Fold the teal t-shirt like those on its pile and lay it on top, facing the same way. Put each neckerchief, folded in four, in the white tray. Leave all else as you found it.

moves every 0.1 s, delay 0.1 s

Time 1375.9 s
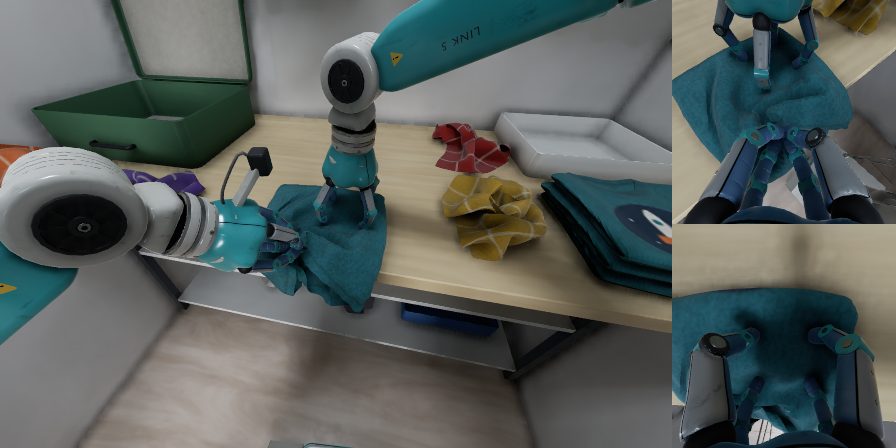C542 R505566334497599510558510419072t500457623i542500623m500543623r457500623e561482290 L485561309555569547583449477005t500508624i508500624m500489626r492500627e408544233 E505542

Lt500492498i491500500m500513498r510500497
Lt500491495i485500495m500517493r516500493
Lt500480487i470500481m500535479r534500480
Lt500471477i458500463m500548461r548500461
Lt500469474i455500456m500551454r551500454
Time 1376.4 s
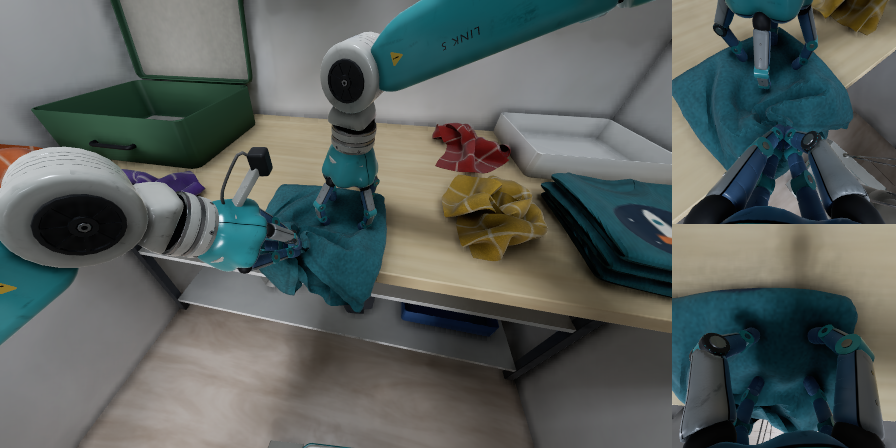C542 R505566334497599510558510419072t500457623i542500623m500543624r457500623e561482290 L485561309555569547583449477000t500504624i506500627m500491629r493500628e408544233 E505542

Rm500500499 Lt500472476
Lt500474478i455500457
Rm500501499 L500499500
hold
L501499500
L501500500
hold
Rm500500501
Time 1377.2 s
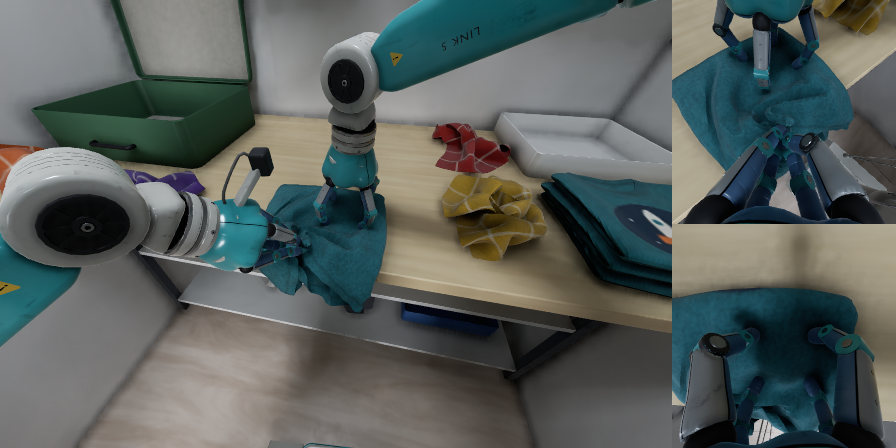C542 R505566334497599510558510419072t500457623i542500623m500543623r457500623e561482290 L485562309555569547583449477000t500500622i505500627m500492628r493500628e409544233 E505542

L501499500
L501500500
hold
hold
L501499499
L501500500
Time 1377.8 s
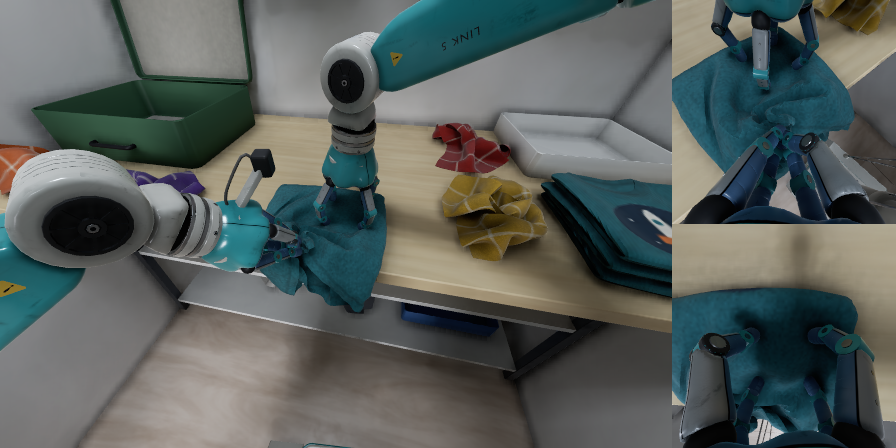C542 R505566334497599510558510419072t500457623i542500623m500543623r457500623e561482290 L486562309555569547583449477000t500500622i505500627m500492628r493500628e409544233 E505542

L501500500
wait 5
Rm500500499
hold
hold
L499497498
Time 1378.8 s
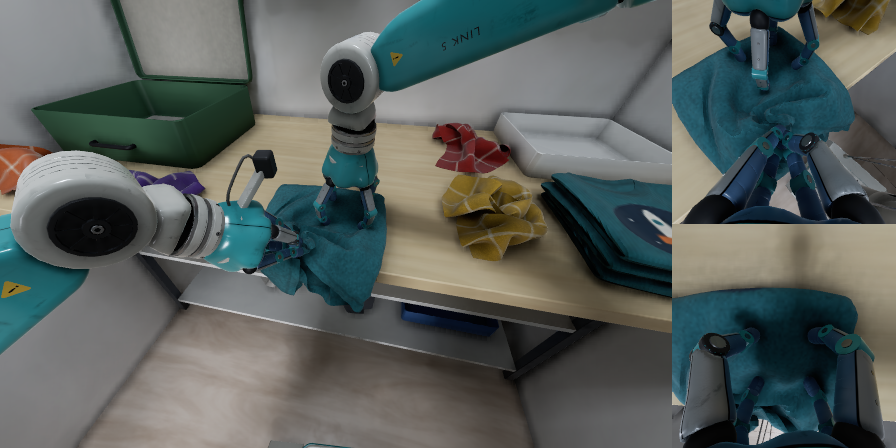C542 R505566334497599510558510419072t500457623i542500623m500542623r457500623e561482290 L486562309555569547583449477000t500500622i505500627m500492628r493500628e409544233 E505542

L498496497
L496495495
Rm500500501 L496494493
L495494493
L494495492
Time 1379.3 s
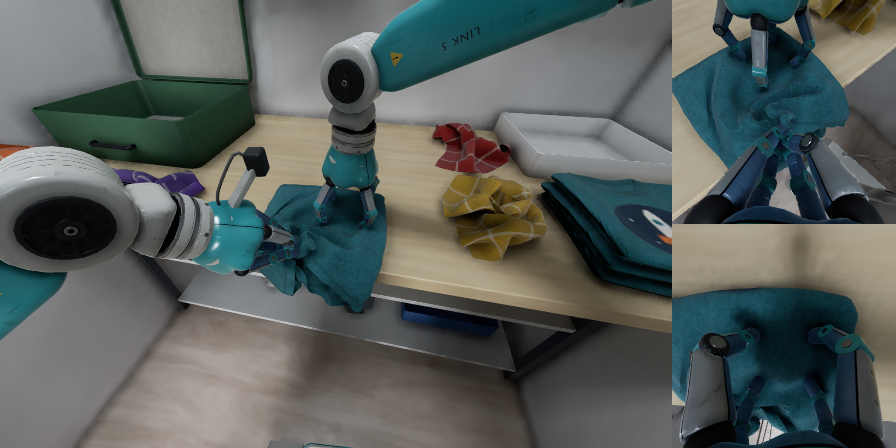C542 R505566334497599510558510419072t500457623i542500623m500543623r457500623e561482290 L484560307555569547583449477000t500500622i505500627m500492628r493500628e408544232 E505542

L494496491
L494498491
L494499492
L494499492
L494499492
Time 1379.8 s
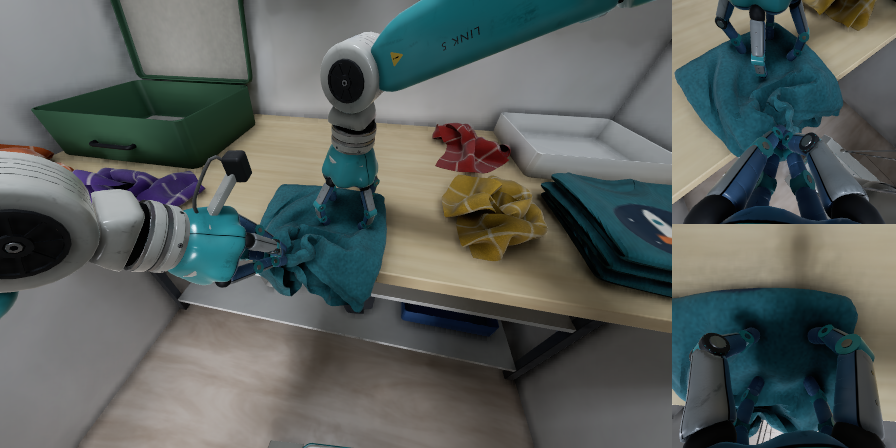C542 R505566334497599510558510419072t500457623i542500623m500543623r457500623e561482290 L481560303555569547583449477000t500500622i505500627m500492628r493500628e405544228 E505542

Rm500501500 L494500492
L495500494
L497499496
hold
hold
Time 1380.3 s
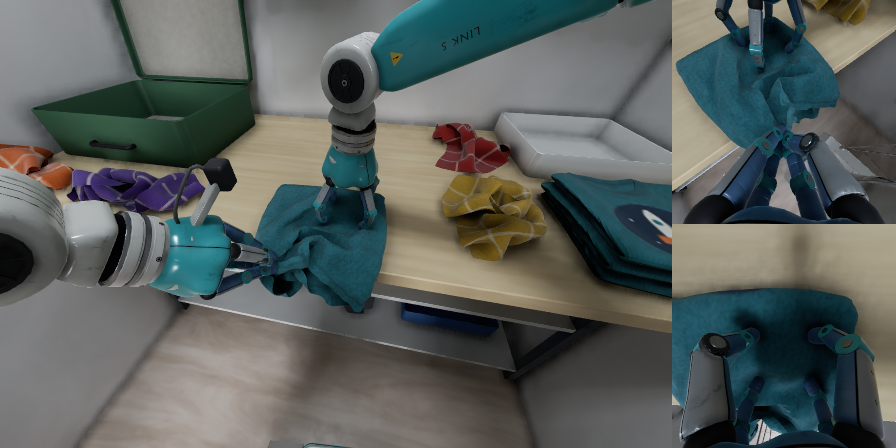C542 R505566334497599510558510419072t500457623i542500623m500543623r457500623e561482290 L478560300555569547583449477000t500500622i505500627m500492628r493500628e402543224 E505542

L500499499
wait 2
L499500499
L497500498
L495501496
L494501495
L493501496
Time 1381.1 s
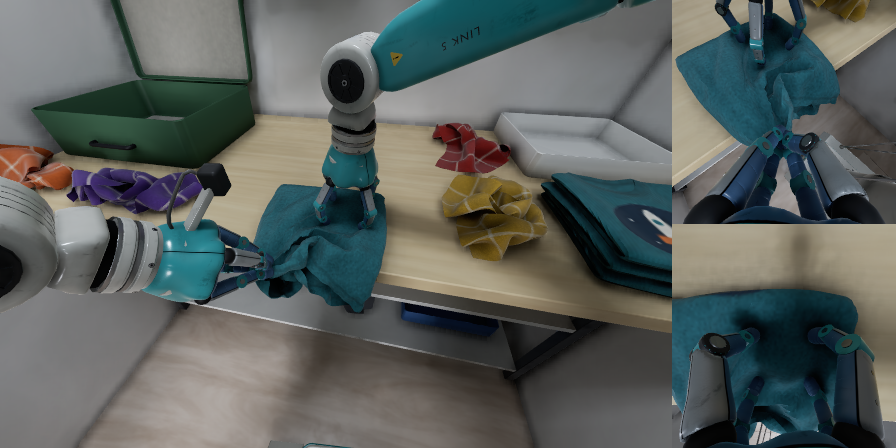C542 R505566334497599510558510419072t500457623i542500623m500543623r457500623e561482290 L477561299555569547583449477000t500500622i505500627m500492628r493500628e401542223 E505542

Rm500500499 L492502496
L492503496
L492503497
L492503498
Rm500500501 L492503498
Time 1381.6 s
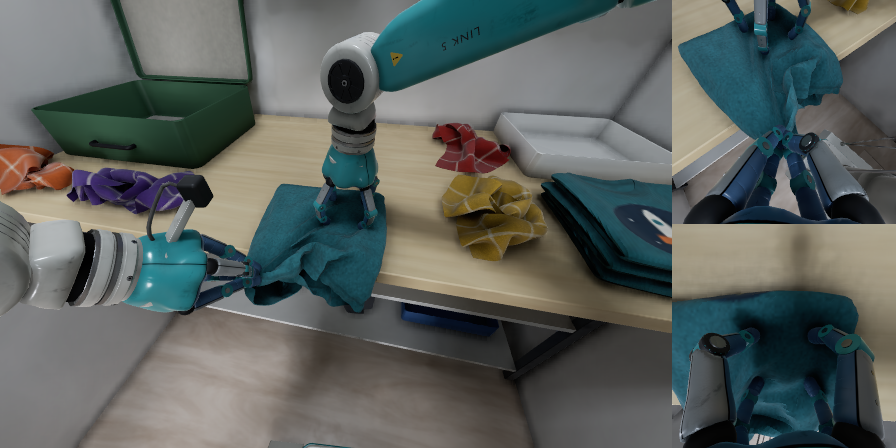C542 R505566334497599510558510419072t500457623i542500623m500543622r457500623e561482290 L473563297555569547583449477000t500500622i505500627m500492628r493500628e397541219 E505542

L493504497
L494504498
L495502499
Rr501500499 L496501499
hold
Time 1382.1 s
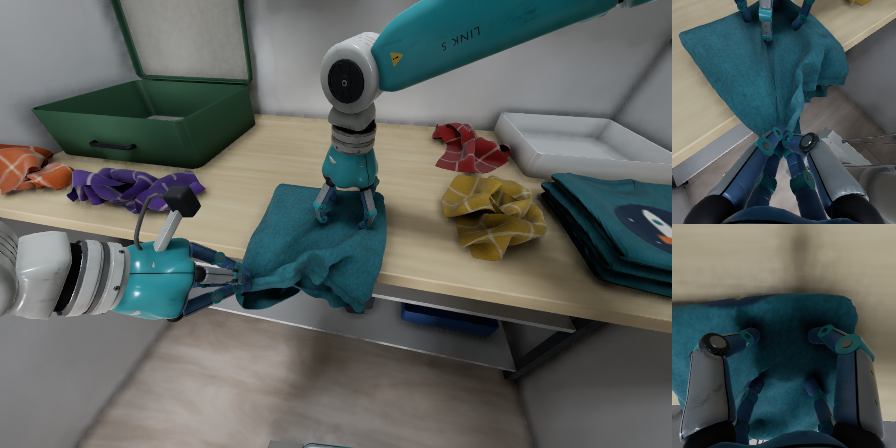C542 R505566334497599510558510419072t500457623i542500623m500543623r457500623e561482290 L470565297555569547583449477000t500500622i505500627m500492628r493500628e394539217 E505542

hold
L500499500
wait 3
Rr500500501
Lt500476479i456500458m500549456r547500459
Lt500488488i471500477m500536473r534500476
Lt500510499i495500491m500512489r512500489
Rr501500500 Lt500525501i520500497m500484496r485500495
Lt500524502i526500498m500480494r479500496
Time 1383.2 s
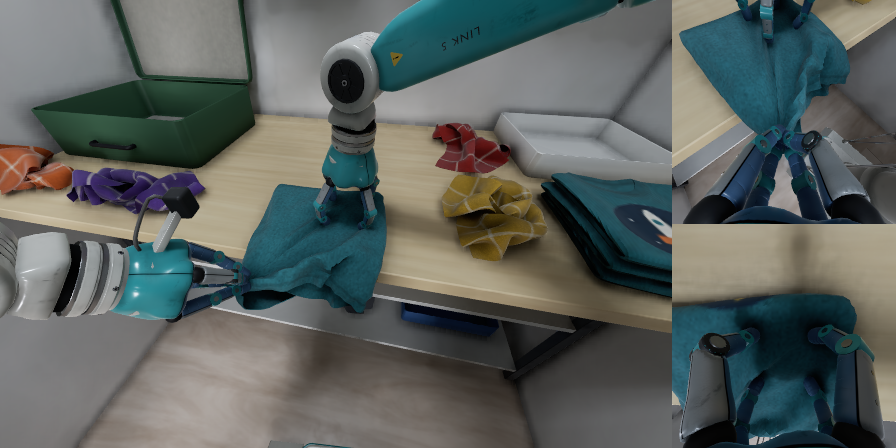C542 R505566334497599510558510419072t500457623i542500623m500543623r457500623e561482290 L469565297555569547583449477000t500502621i506500626m500491628r493500628e393539217 E505542

Lt500518502i520500499m500478494r476500495
Li510500500m500487498r485500499
Li502500500m500496501r495500500
Lr501500501
Lm500502501
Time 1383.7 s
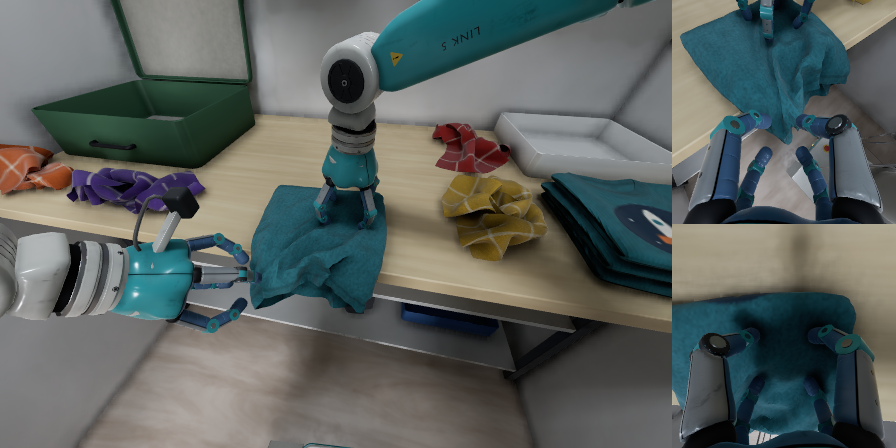C542 R505566334497599510558510419072t500457623i542500623m500543623r458500623e561482290 L469565297555569547583449477042t500527623i527500623m500471622r471500622e393539217 E505542

hold
hold
hold
hold
hold
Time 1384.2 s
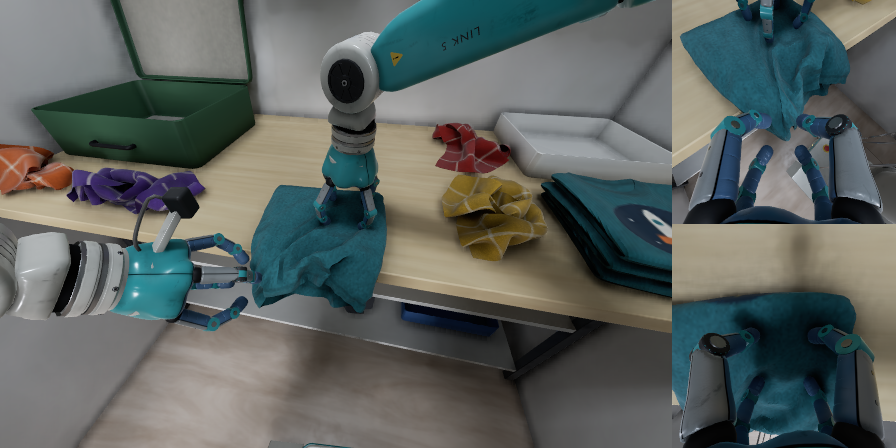C542 R505566334497599510558510419072t500457623i542500623m500543623r458500623e561482290 L469565297555569547583449477040t500527623i527500624m500473623r473500623e393539217 E505542

Rm500501500
hold
hold
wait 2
L494499498t500503500i503500499m500497500r497500500
L488500497t500508500i508500499m500492500r492500500e492496493
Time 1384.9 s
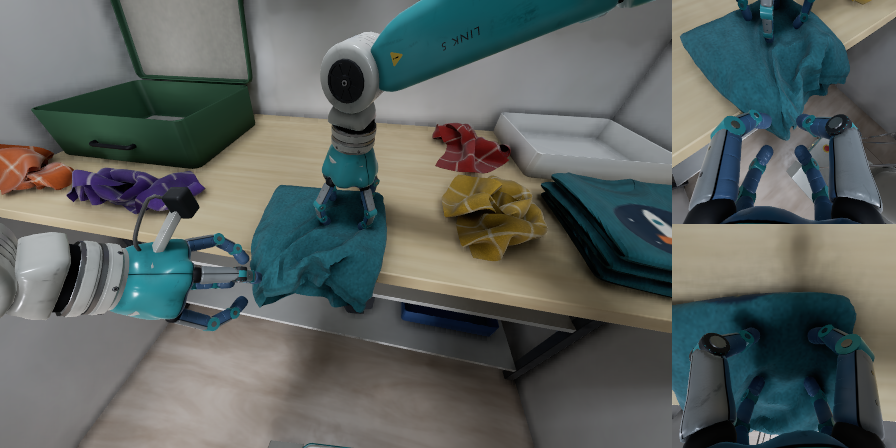C542 R505566334497599510558510419072t500457623i542500623m500543623r458500623e561482290 L469565297555569547583449477040t500527623i527500624m500473623r473500623e393539217 E505542

L482501495i507500500e488493491
L479502495499500500500e483489492
L484503497499502498500e482488497
L490505499498504496500e483488503
L494506500497507493500e481487511
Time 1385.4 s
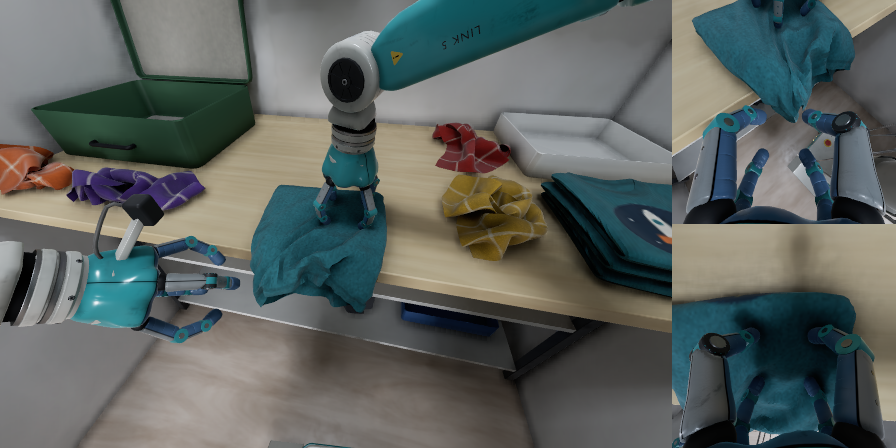C542 R505566334497599510558510419072t500457623i542500623m500543623r458500623e561482290 L461566295557569545582448477056t500535623i534500623m500465623r466500623e386534214 E505542

Rm500499500 L497507501496509490500e479486517
Rm500499500 L498509501495510489500e481487521
Rm500500499 L499510502495510489500
Rm500501500 L499511503495510490500
L499512505495510490500
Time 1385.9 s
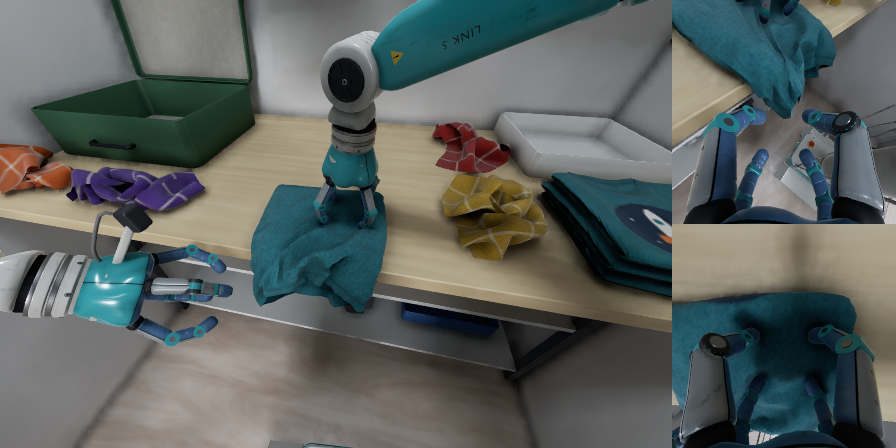C542 R505566334497599510558510419072t500457623i542500623m500542623r458500623e561482290 L459571295574560529567433469056t500535623i534500623m500465623r465500623e376527223 E505542

L500512506495509490500
L501512505496508491500
L501509504497507493500
Rm500500501 L501506503498505495500
hold
